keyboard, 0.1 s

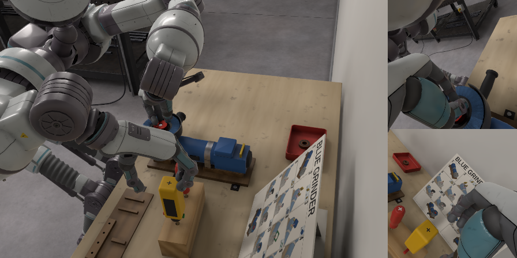R -118 538 475, 0 100 0, 100 0 10, 63, tips 21 16 153, 34 99 155, 10 100 155. L -160 661 821, -1 100 3, 53 4 -85, 0, tips 43 -54 147, 31 -77 152, 8 -66 147. Base. Camera 817, -6 65 76, 100 9 0

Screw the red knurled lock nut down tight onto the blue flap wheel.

L> r2 z31 thumb -2 12 2 index 1 -6 1 middle 0 -6 1 B 0 0 -0.1
